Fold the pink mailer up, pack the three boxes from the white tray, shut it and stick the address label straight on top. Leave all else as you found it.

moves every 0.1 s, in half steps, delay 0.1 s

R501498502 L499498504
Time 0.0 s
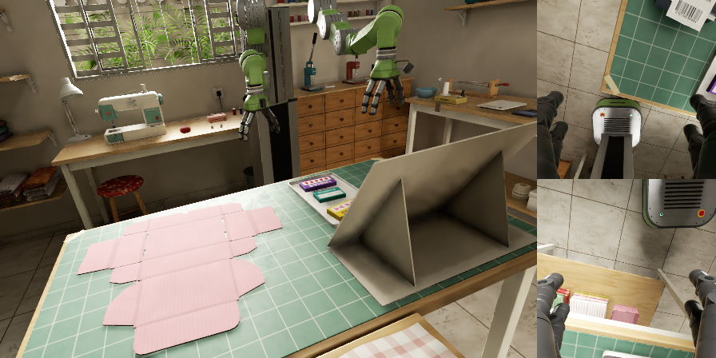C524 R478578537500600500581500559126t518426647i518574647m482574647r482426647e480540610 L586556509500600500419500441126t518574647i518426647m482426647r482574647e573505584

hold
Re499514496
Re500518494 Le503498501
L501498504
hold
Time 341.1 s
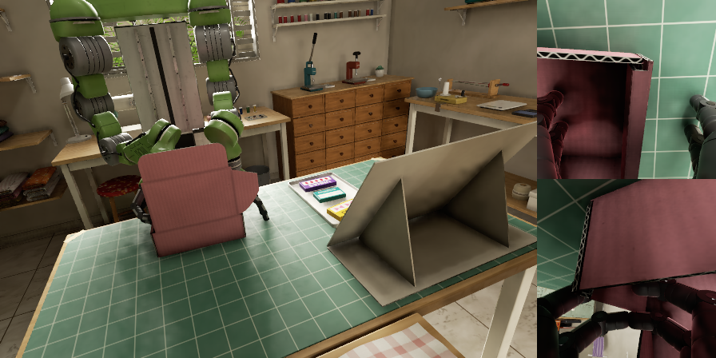C524 R414595411496569428600499494012t518484630i518512628m482508628r482496629e357570500 L464606427500600499595500530126t518574647i518426646m482426647r482574646e453558502

Ri500495498m500489497r500508496
Rt500509496i500494497m500488496r500509495 Li500536508
hold
Rt500510495i500493496m500486495r500510494
R496526501
R494522502t500511494i500491495m500485494r500511493
R494518500
R494516500t500512493i500490494m500483492r500512492 Lm500504501
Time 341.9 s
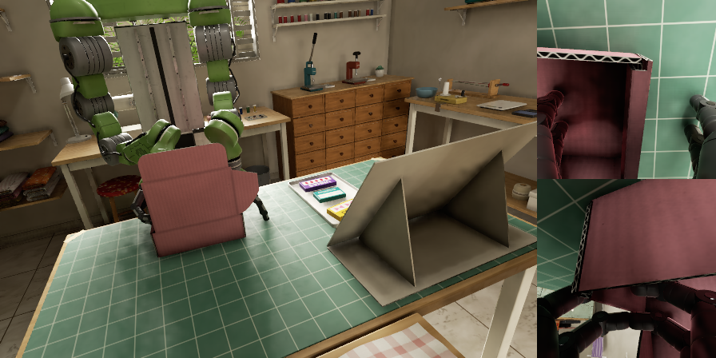C524 R414595411496570428600499494011t518484630i518511628m482508627r482497628e357570500 L464606427500600499595501530126t518574647i518426647m482426647r482574646e453558502

R492514501i500489493r500513491
R491512499
Rt500514492i500485491m500480490r500516489 Li500537507
R493510498i500483490m500479489r500517489
Lt501500500
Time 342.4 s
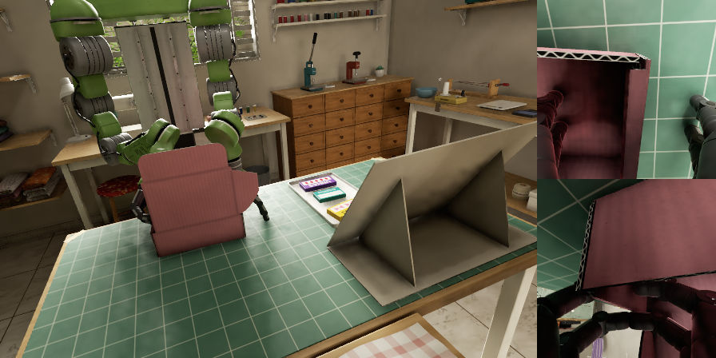C524 R413595411496570429600499494010t518486630i518512628m482508628r482497628e356570501 L464606427500600499596501530126t518574647i518425646m482426646r482574646e453558502

Rt500514491i500481488m500478488r500518487
hold
hold
hold
Li500538507
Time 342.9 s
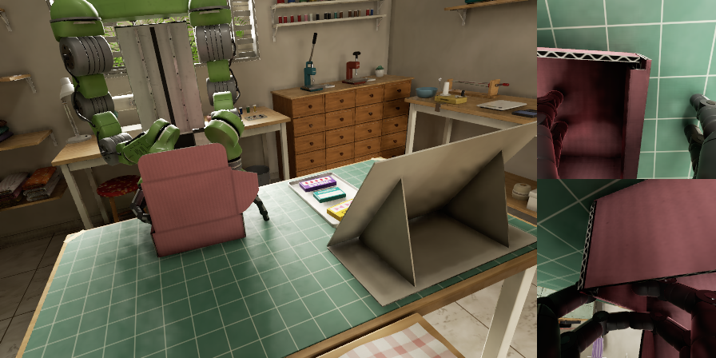C524 R413594411496570429600499494009t518487631i518512629m482508628r482497629e356570501 L464606427500600499596501530126t519574647i518425647m482426646r482574646e453558502

R496510499498502501500
R496506499488502502500
R496502501482502502500t500514491i500482489m500477487r500520486
R496500501477502502500 Li500538506m500504502
R496500501482502502500
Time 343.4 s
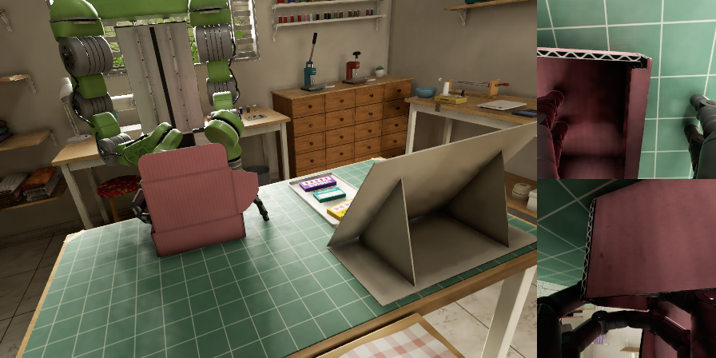C524 R413594412495562422600500494007t518489630i518512628m482506630r482496630e354571502 L464606427499600499596501529126t519574647i518426647m482426646r482574646e453558502

R497500499488502502500
R497500499
hold
hold
hold
R497506497504500501500
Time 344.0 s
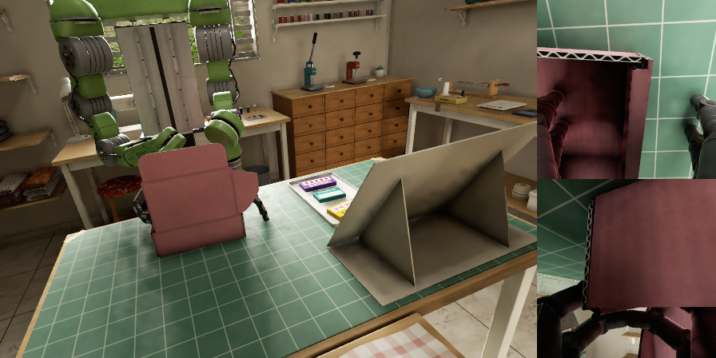C524 R413594412495556417600500493007t518489630i518512628m482506630r482496631e352572504 L464606427500600499596501529126t519574647i518426646m482426647r482574646e453558502

R499510496511500500500
R499516496515502499500
R499520496515502499500
R499524496515502501500 Li500537507m500503501
R499528498515502501500
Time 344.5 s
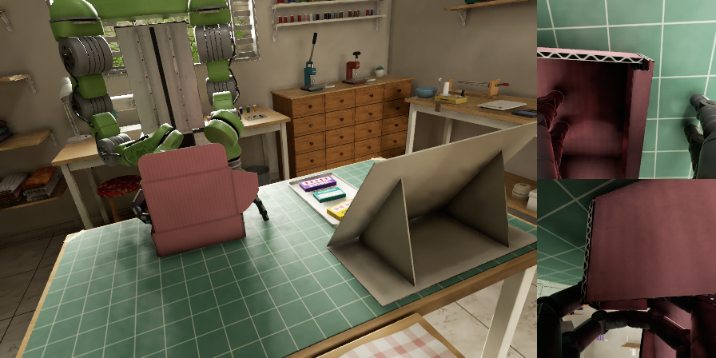C524 R413594412496563422600499494007t518489630i518512627m482506630r482496631e354571502 L463606427500600498596501530126t519574647i518426646m482427647r482574646e453558502

R499532498515502501500
R499538498513502502500
R499540498511502502500
R499542498
R499544498 Lm500502501
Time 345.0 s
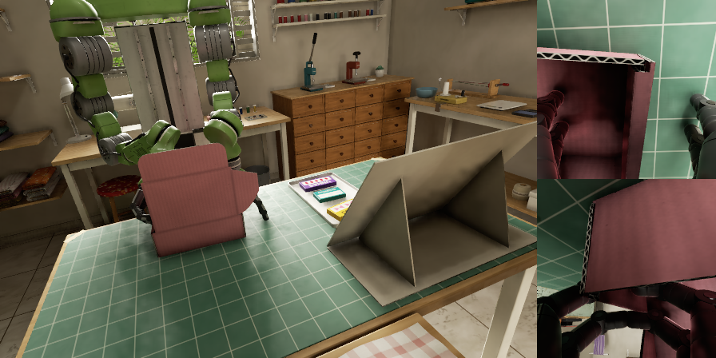C524 R413595412496568427600498494007t518488631i518511628m482505629r482495630e356571501 L463606427500600499595500530126t519574647i518426647m482427647r482574646e453558502

hold
hold
hold
R497532499504502505500
R497522499498502505500 Lm500502500
R497514499491502505500
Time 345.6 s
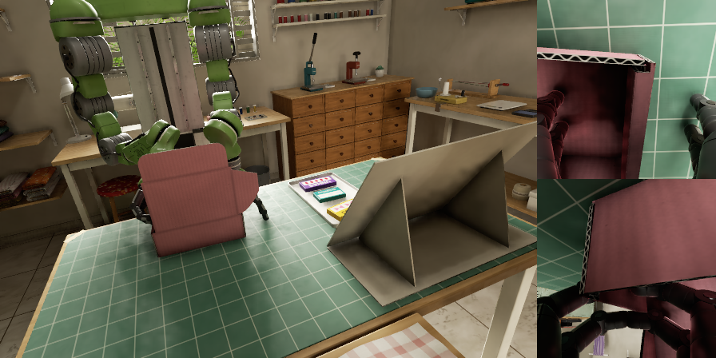C524 R413595412497568427600498494007t518488630i518511628m482505629r482495630e356571501 L463606427500600499595500530126t519574647i518426647m482426647r482574646e453558502

R496508499484502504500 Li500536508
R496502501482502504500
R498498501486502503500 Li500537508
R497500499492500501500 Lt499500500
Lm500503502
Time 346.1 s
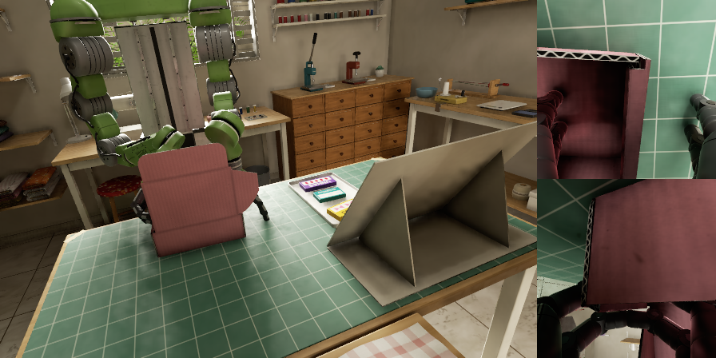C524 R413594412495559419600500493007t518489630i518512628m482505630r482495630e353572503 L464606427500600499596501529126t519574647i518425647m482425646r482574646e453558502

hold
hold
R499500498500500500500 Li500538507
hold
hold
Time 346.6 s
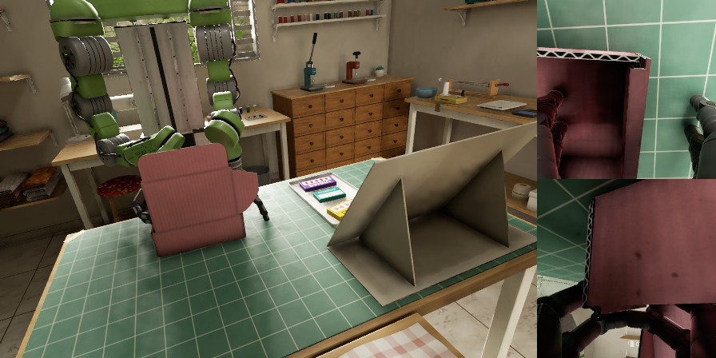C524 R413594412496558419600499494007t518489630i518512628m482505630r482495630e352572504 L464606427500600499596501529126t518574647i518425647m482426647r482574646e453558502

Li500538507m500503501
Rt500508495i500488494m500486491r500514491 Lm500503501
Rt500501499i500497499m500497499r500503499
Rt500499500i500501500m500501500r500499500
Rt500498500i500501500m500502500r500498500
R501502497t500498499i500502500m500503499r500498499
Rt500497499i500502500m500503499r500497499
Rt500494500i500508501m500510500r500490500
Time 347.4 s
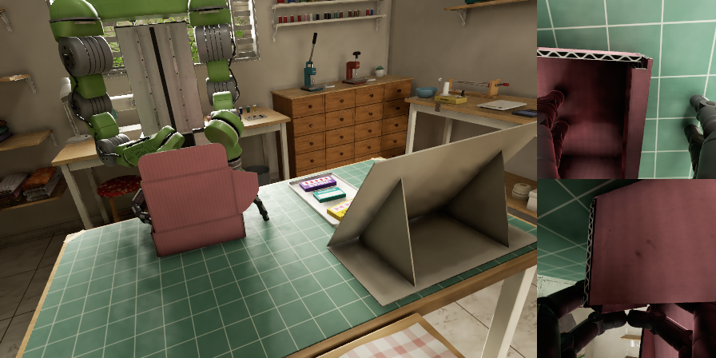C524 R413594412496558418600499494011t518487631i518514629m482508631r482493631e352572504 L464606427500600499596501529126t518574647i518426647m482426647r482574646e453558502

Rt500492500i500511501m500512500r500488500
Rt500495500i500512501r500490500 Li500538506
Rt501499500i500509501m500505500r500495500
Ri500506501
Ri500503501 Li500537506
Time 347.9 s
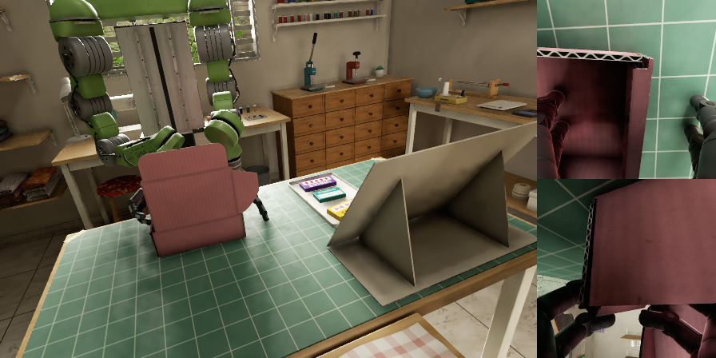C524 R412594412495558418600499494032t518480630i518528630m482520630r482480631e352572504 L463606427499600499596501529126t518574647i518427647m482427647r482574646e453558502

R501500497503496501500i500500501 Lm500502501
R504496494509488501500
R507494489517478500500i500497500
R509494488522470501500i500496500 Li500537507m500502501
R509496488522468503500i500496500
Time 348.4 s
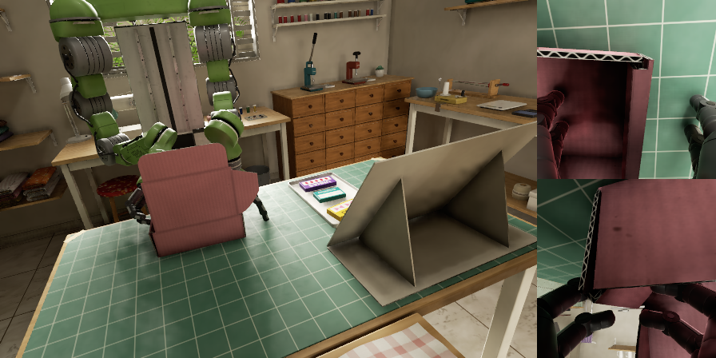C524 R413593411504564424600500505032t519480630i518529631m482520630r482480631e352571504 L464606427500600499596501529126t518574647i518426647m482426647r482574646e453558502

R510500488523470505500i500496500
R509506488523476505500 Lm500501501
R507514489518486504500i500497499
R504520488513496502500
R505526490507500502500 Li500537507
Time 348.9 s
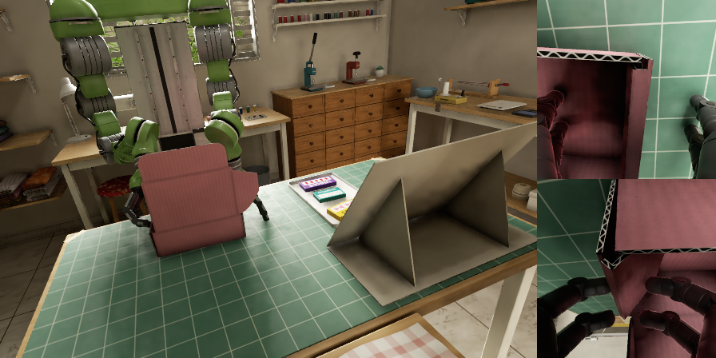C524 R416595408517578439597500526028t519480630i518525631m482520630r482480631e355570501 L464606427500600499596501529126t518574647i518426646m482426647r482574646e453558502

R504530492 Lm500502500
R503528497
R501522497
hold
hold
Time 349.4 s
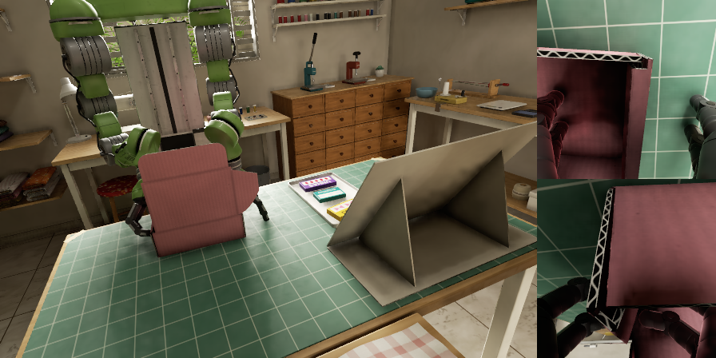C524 R416601407516579441597500526028t519480630i518524630m482520630r482480631e356570500 L464606427500600499596501529126t518574647i518426646m482426646r482574646e453558502

hold
Ri500500501
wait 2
R504502499
Lm500501501
Ri500500499
R501500497 Li500537508
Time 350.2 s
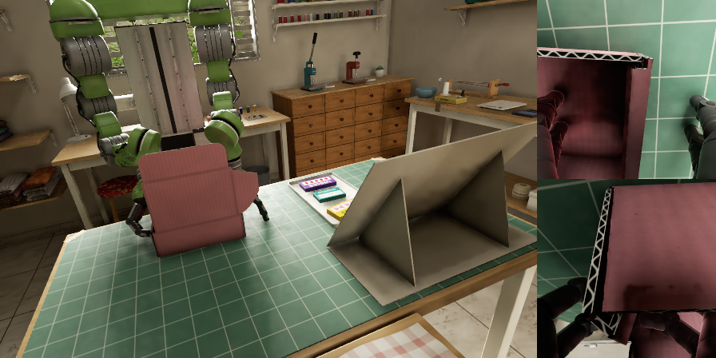C524 R416601407516579441597500526028t519480630i518525631m482520630r482480631e356570500 L464606427499600499596501529126t518574647i518426646m482426646r482574646e453558502

Rt500501500i500499499m500499500r500502500
R499502498t500504500i500499500m500495500r500505500
Rr500505500 Lm500502501
R499504498i500499500m500495500r500505500 Li500537507
R499504498t500502500m500500501r500505500
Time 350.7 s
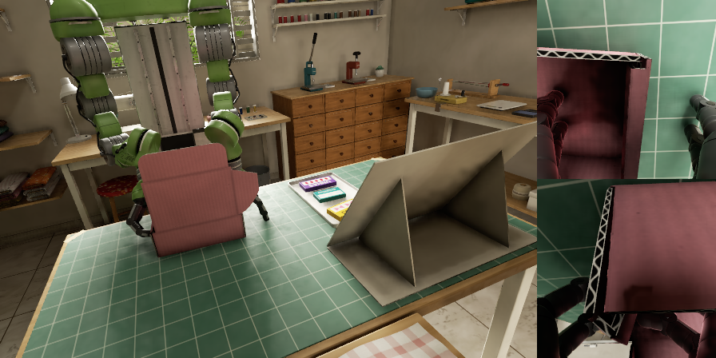C524 R416601407516579441597500526026t519483630i518525631m482518630r482483631e356570500 L464606427500600499596501529126t518574647i518426647m482426647r482574646e453558502

R497504499t500502500m500501500r500501500
R497504499t500502500m500501500r500499500
Rt500503500
R501504497
R501504497t500503500
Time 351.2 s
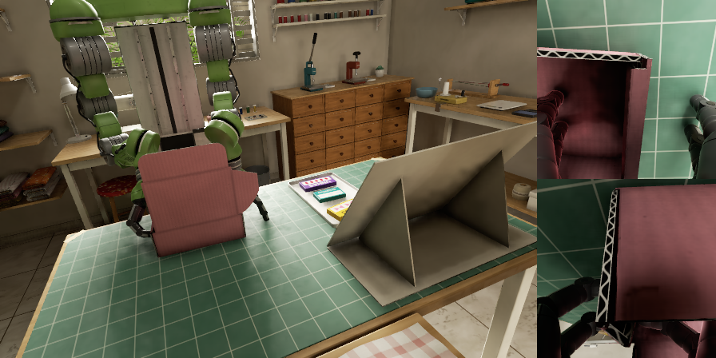C524 R415602407516579440597500526022t519487631i518524631m482518631r482486631e356571500 L464606427499600499596501529126t518574647i518426647m482426647r482574646e453558502

R499504498t500499500i500498500m500498499r500502499
Rt500504496i500489495m500489494r500511494 Li500537506
R502504499t500509493i500481490m500481489r500519488
Rt500512492i500479489m500479487r500520487
Rt499509495i500487494m500484491r500516491
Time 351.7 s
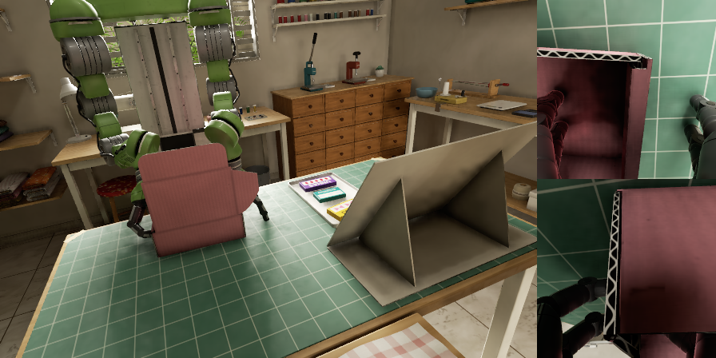C524 R415602407516579441597500526013t519489629i518519628m482514629r482490628e356571500 L464606427499600499596501529126t518574647i518426647m482426647r482574646e453558502

Ri500491496
R503500501496500499500i500490495m500484490r500515490 Li500536506m500501500
R503504501490500497500
R503506501486500497500t501508494
R503508501486500497500 Li500535507
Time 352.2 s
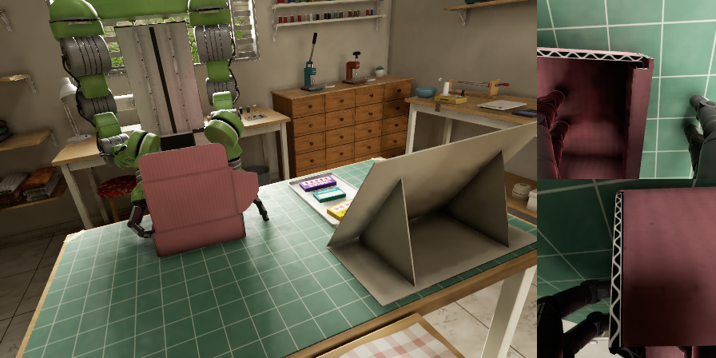C524 R415602407516577438597500526005t518492628i518513626m482512629r482492628e355571501 L463606427499600499596501529126t518574647i518427647m482426647r482574646e453558502

R503510501488500496500
R503514503490500497500
R503518503493500498500
R503522503t499508496m500484489
R501522504
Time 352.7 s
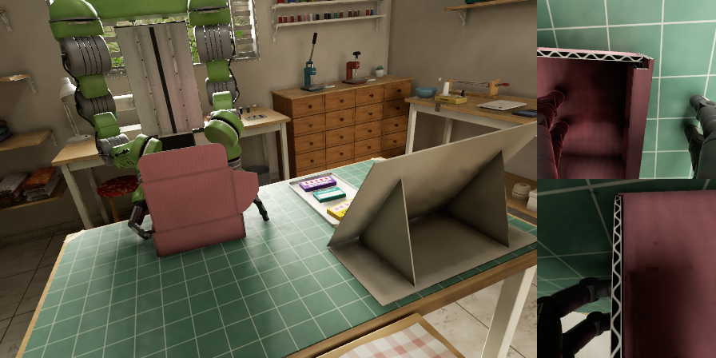C524 R415603407518570431597500526005t519491627i518513625m482512629r482491629e352572504 L464606427500600499596501529126t518574647i518427647m482426647r482574646e453558502

hold
Lm500501500
hold
Li500535507
R501522504496500499500
R501524504490500497500
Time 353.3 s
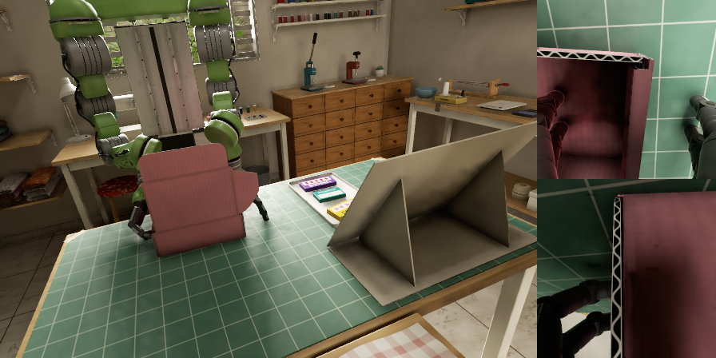C524 R415603407519570431597500526005t518491627i518513625m482512629r482491628e352572505 L464606427500600499596501529126t518574647i518426647m482426646r482574646e453558502

R501524504487500498500 Lm500501501
R501526504484502497500
R502528506482502496500
R502528506480502497500 Li500534507m500500501
hold
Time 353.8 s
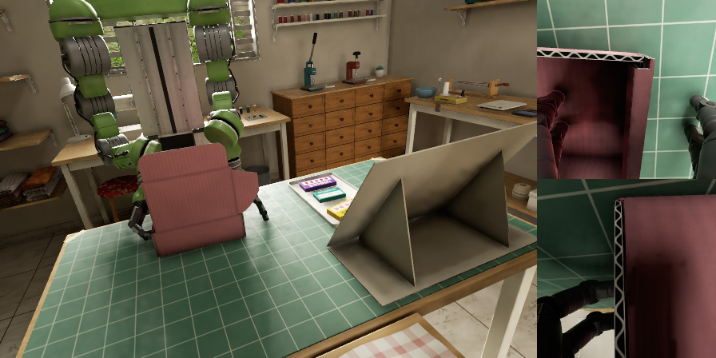C524 R415602407521567428596499527005t518491627i518512626m482512629r482491629e350572506 L463606427500600499596501529126t518574647i518427647m482427647r482574646e453558502

Li500533507
hold
hold
R496530499480502503500 Lm500499499
R490532497t501509494m500483488r500516487 Li500532507
R488534496477504502500
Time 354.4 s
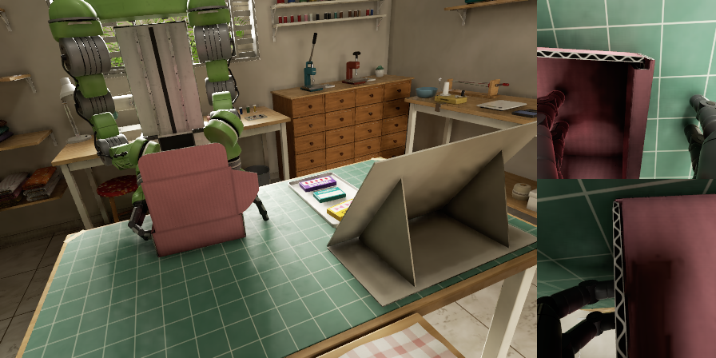C524 R415602407523566428596496527005t518490628i518512626m482512629r482491629e350572507 L464606427500600499596501529126t518574647i518427647m482426647r482574646e453558502

R487538494475504501500
R485540493 Lm500501500
R484544491475502507500 Li500534508
R484544491 Lm500502501
hold
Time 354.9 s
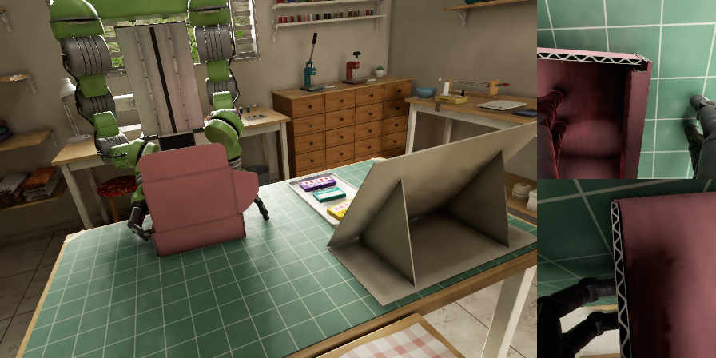C524 R415602407525563427596493527006t519490628i518512626m482513631r482492629e349572508 L464606427500600499595500530126t518574647i518425647m482425646r482574646e453558502

hold
R487538494484502514500 Lm500503501
R490530495493502517500 Li500534507
R494522496499504515500r500515489
R499514498508508506500t499507495r500515490 Lm500503501
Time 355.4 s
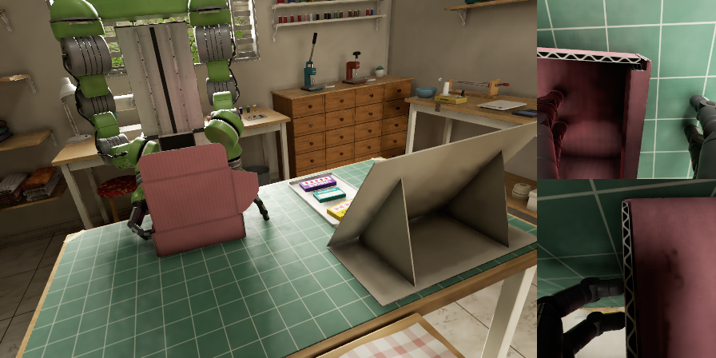C524 R415602407522567429596499528005t519492627i518514626m482513630r482492627e350572507 L464606427500600499595501530126t518574647i518425647m482425646r482574646e453558502

R502508499515504505500 Li500535507
R504502501517502507500m500483489
R504500499517502507500 Lm500503501
R504498499515502505500
Rt501508493
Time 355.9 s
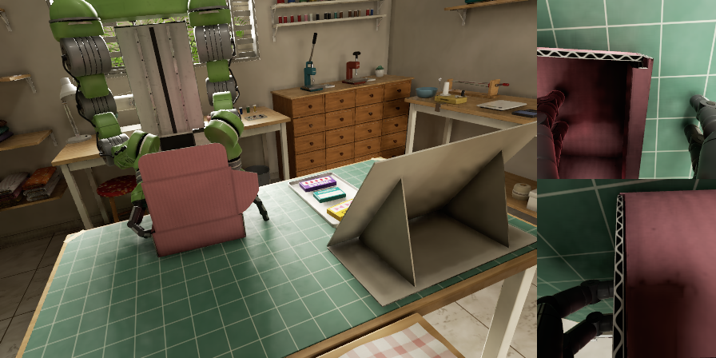C524 R415602407517577439597500526005t518492628i518513627m482513628r482492627e354571502 L464606427500600499596501529126t518574647i518426647m482426646r482574646e453558502

Rt501507494i500492494m500485492r500513493 Li500533506m500502501
Ri500490494m500484491r500514492
Rt500508493i500489492r500515491
Rt500506495i500492495m500487493r500512494
Rt500502498i500497498m500495498r500504498
Rt500499500i500501500m500500501r500500501
Rt500499500m500501500r500499500
Rt500498500i500502500m500502500r500498500
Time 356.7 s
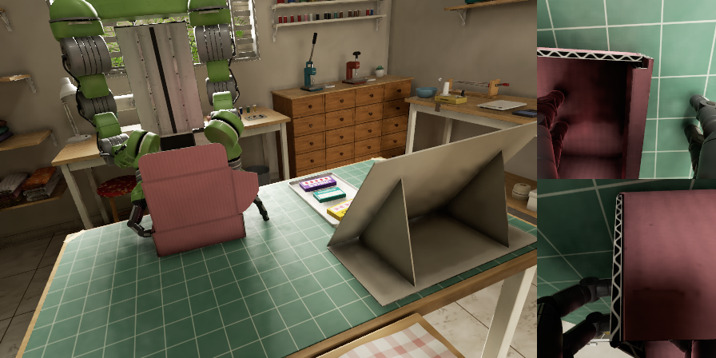C524 R415602407516578440597500526006t519491628i518513627m482513629r482491627e355571501 L464606427500600499596501529126t518574647i518426647m482426646r482574646e453558502

Rt500498500i500503500m500503500r500498500
Rt500497500i500503500m500503500r500497500 Li500533507m500502502
Ri500503500
Rm500501500 Li500533507
Rm500499500 Lm500503501
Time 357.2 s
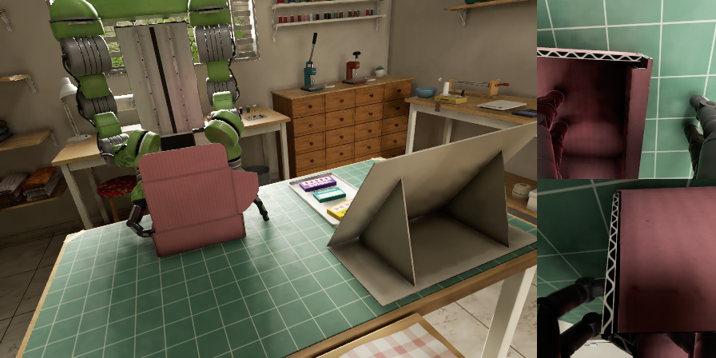C524 R415602407516578440597500526014t519487629i518517627m482516629r482488628e356571500 L464606427500600499596501529126t518574647i518426646m482425647r482574646e453558502

R501502497
R504502494
R507502489497500499500t500501500i500499500
R507502485493500498500r500501500 Lm500503501
R507502483490500497500
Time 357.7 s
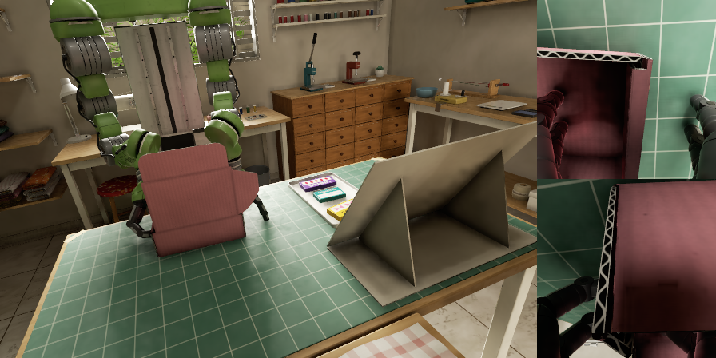C524 R416602406516578440597500526016t519487629i518519628m482516629r482487628e356571500 L464606427500600499596501529126t518574647i518426646m482426647r482574646e453558502

R507502485490500497500
R506504487493500498500i500498500
R504504492496498499500i500498499 Lm500504501
Rt499500499
Rr500501499
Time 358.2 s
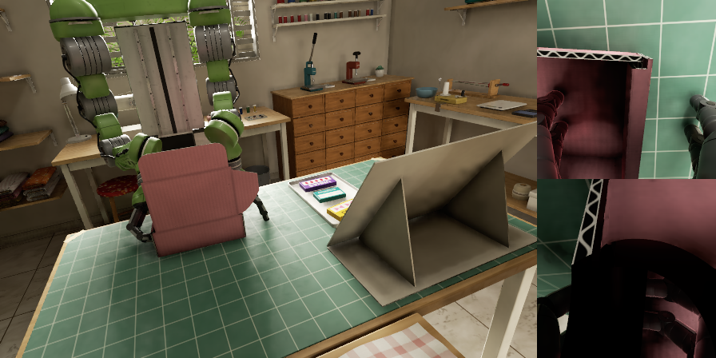C524 R417602403518573435597500526014t519487629i518518628m482515629r482487628e356572500 L464606427500600499596501529126t518574647i518426647m482426647r482574646e453558502

hold
Rt500498502i500503503m500499501r500497502
R501502497m500497502r500497503
R499504498i500503503
Rt500499501m500499500
R499504498t500505498i500493497m500493496r500507497
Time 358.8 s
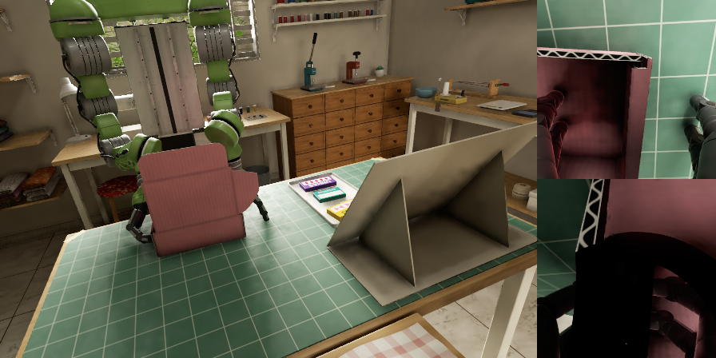C524 R417603403518573434596500526019t518485630i518520630m482514631r482485630e356572500 L464606427499600499596501529126t518574647i518426646m482426646r482574646e453558502

R499504498t500510494i500484492m500485490r500515491
R499504498t500514492i500479488m500479486r500520487
Rt500510494i500485492m500483489r500516490
R500502500i500489494r500515491
hold
hold
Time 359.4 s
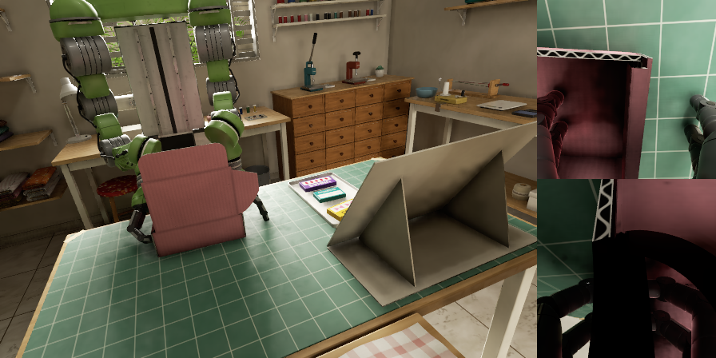C524 R417603403518573434596500526005t518490628i518511626m482511629r482490628e356572500 L464606427499600499596501529126t518574647i518426646m482426646r482574646e453558502

Ri500488493
hold
R500502500497502499500 Li500533508m500504502
R500506500495502498500
R498508501493500498500
R496512501493500498500
R496516499490500497500 Li500533507
R494520500489500498500 Lm500505502
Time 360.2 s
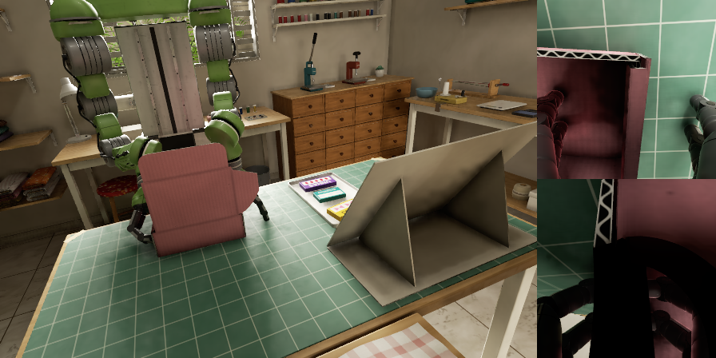C524 R416603403518571432597500526005t518491628i518512626m482511629r482490628e355572501 L464606427499600499596501529126t518574647i518426647m482425646r482574646e453558502

R491526499489502498500
R491528499486502497500
R490532497 Li500534507
hold
Lm500506502
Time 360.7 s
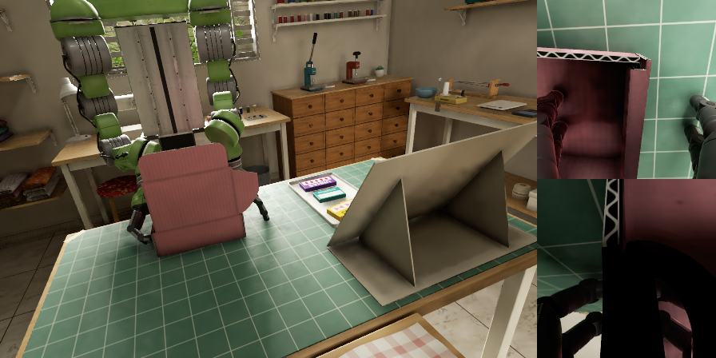C524 R416603403520569431596499527005t518491627i518512626m482511630r482491628e354572502 L464606427500600499596501529126t518574647i518426647m482425646r482574646e453558502

Li500534506
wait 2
R489536498485504499500
R489538498482504498500
R488542496482504498500
R488544496480504497500
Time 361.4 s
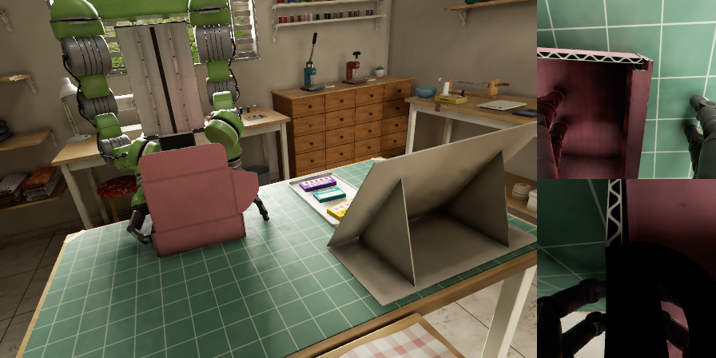C524 R416603403521569430596499528005t518491627i518512626m482512630r482491628e354572503 L464606427500600499596501530126t518574647i518426646m482426646r482574646e453558502

R488546496
R488548496479504501500 Li500533507
hold
hold
Li500532507
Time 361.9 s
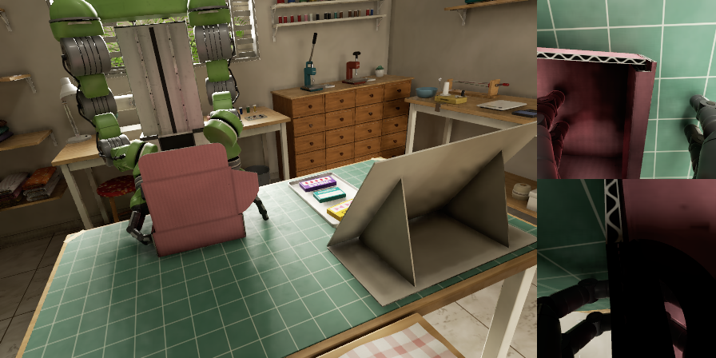C524 R417603402525567430596494527005t518490627i518512626m482512631r482491628e353572504 L463606427500600499595500530126t518574647i518427647m482427647r482574646e453558502

Rt500508496i500490495m500483488r500512491
R486550497t500505498i500494497m500487491r500508494
R484550497481504511500t500504499i500496499m500489493r500506496 Li500532507
R482552498483504511500t500502500i500498500m500491494r500504497 Lm500504501
R482554498484504510500i500499500m500493495r500503498 Li500532507
R482554498486504509500t500501500i500500501r500502498 Lm500504502
R483556500488506508500t500500501i500500501m500494496r500501499
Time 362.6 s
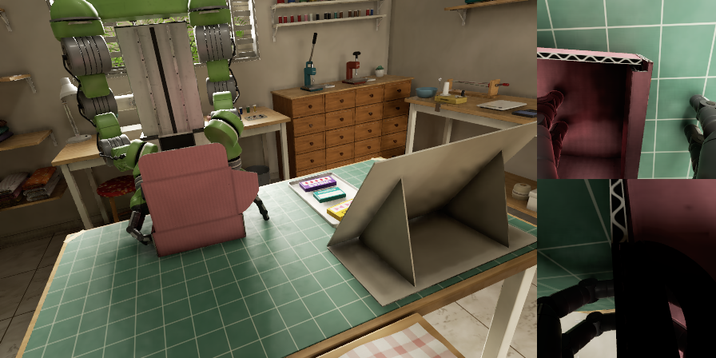C524 R416603402524567430596495528006t519490628i518512627m482513630r482491628e353572504 L464606427500600499595500530126t518574647i518426646m482426646r482574646e453558502

R485556499489506506500i500500501m500495496r500500499 Li500533508
R485556499491506505500m500495497
R484556497t500499500i500500499
Lm500505502
Rm500495498r500499501
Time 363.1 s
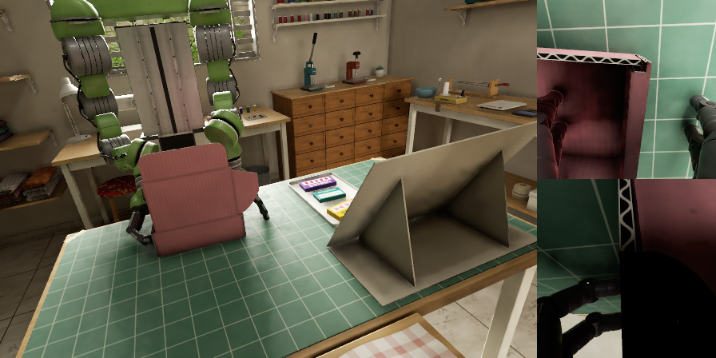C524 R416604403522570432596498528008t519490629i518514628m482513630r482491627e354572502 L464606427500600499595500530126t518574647i518425647m482425647r482574646e453558502

Ri500499500r500499500
Ri500499500 Li500534507
Ri500499500
Ri500499500 Lm500506502
R502504493500500500500 L502504493500500500500
hold
Rt500502500i500497499m500493498r500503500 Lm500501500
Rm500494498 Li500516502m500497498
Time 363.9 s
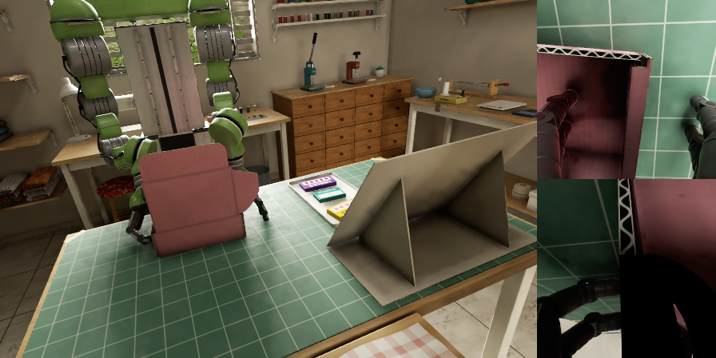C524 R417604402521573436596498529009t519489628i518514628m482512629r482490627e355572501 L464605426496600498595505531118t518574646i518440651m482430648r482574646e454558502

Rt500502500 Li500514502m500495498
R497504499 Li500511502
R491524499489504500500 L505524509505502485500i500508502
R481550500480508499500 L508542516509506478500i500505501
R480558503482506498500 L504548518511506477500i500505501
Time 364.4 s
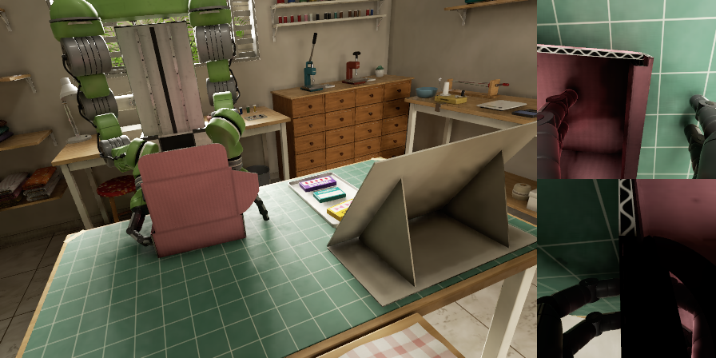C524 R416604402521570432596499528007t519491629i518514628m482513630r482491628e354572502 L464605426499600498595501530120t518574647i518437650m482426646r482574646e453558501

R482562502 L499550515i500507502
L494550513i500509503
R481560500484506508500 Li500509503
Li500508503
L494546513508504482500i500507503
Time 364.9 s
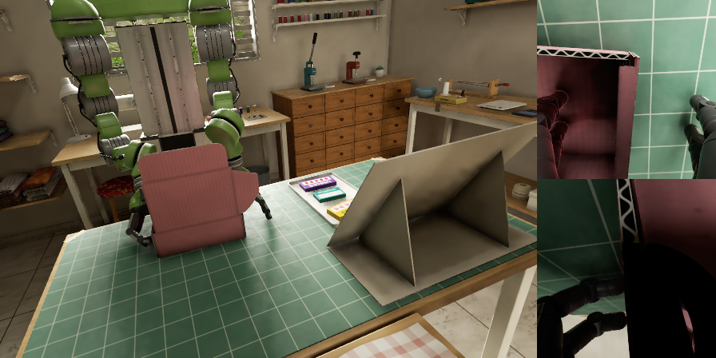C524 R416604402524569432596494527007t519491629i518514629m482515631r482492628e353572503 L466605427502600499595499530126t518574646i518430647m482426646r482574646e453558501

Li500506503
Li500505503
Li500504503
R485548501482504515500 L493544511i500504503
R490534501485504516500 L495542510i500503502
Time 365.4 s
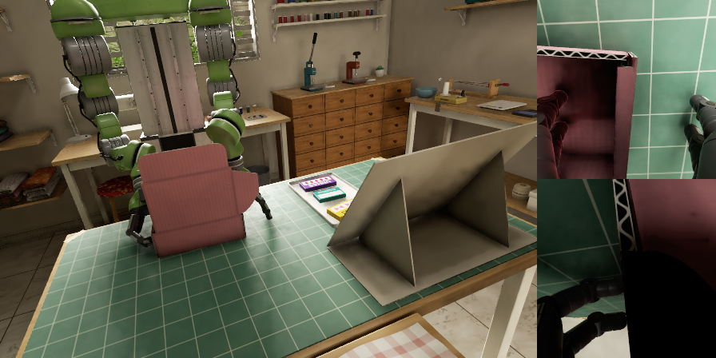C524 R416604402525569432596492527007t519491629i518514629m482515631r482493628e353573503 L466605427501600499595499530126t518574646i518430648m482426646r482574646e453558501

R496520499485504518500 L497540510i500503502
R498508501490504514500 L499536509i500503502
R499502503496508508500 L498534507i500503502
R501494504499510504500 L498532507
R499492509502506506500i500498499 Li500505502
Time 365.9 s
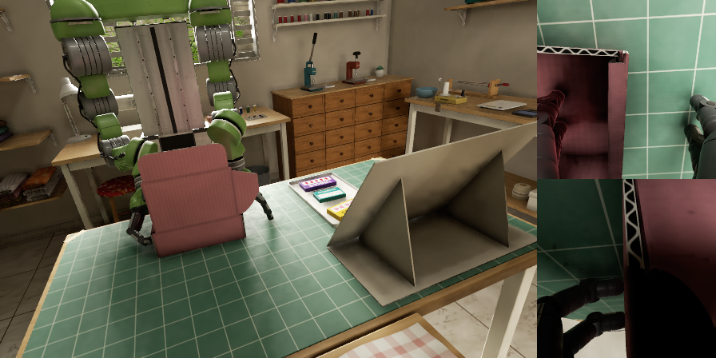C524 R416604403521573435596498529007t519491629i518514629m482513631r482492628e355572501 L467605427501600500596499528126t518574646i518426647m482425646r482574646e454558501

R496492512503504503500i500499500 Lm500502501
R495494515505502502500m500496497r500504497 Lm500503501
R495496517 Li500507502m500504502
R498498511m500496498
Rt500502498 Lm500505502
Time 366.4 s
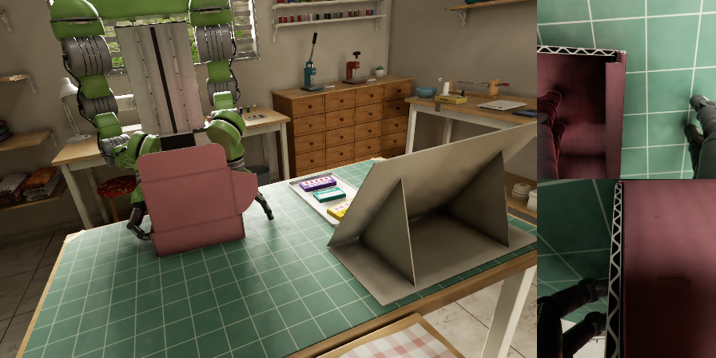C524 R415603406516577438597500526007t519490630i518513629m482511630r482490629e355571501 L467605427503600500596498527126t518574646i518424646m482424645r482574646e453557501

R501500502502500499500 Li500508503m500505502
hold
Li500509503m500506502
R499500498 Li500509504m500506503
hold
Li500510504m500507503
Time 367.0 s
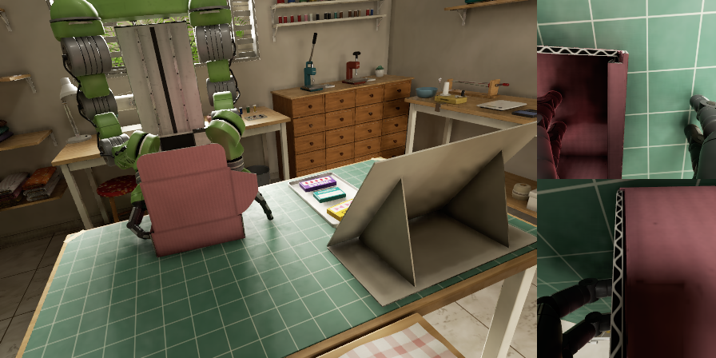C524 R415603406516577439597500526007t519490629i518513629m482512630r482490629e355571501 L467605427503600500596497527126t518574646i518424646m482424646r482574646e453557501

hold
Rm500496499
R499502498 Li500510504m500508502
Li500510504
Li500511504m500508503
hold
Rt500501499m500498499r500503498
R501500502t500501500m500499500r500501500
Rt500499500i500501500m500501500r500499500 Lm500508503
R503500501t500498500i500502500m500502500r500498500 Li500512505
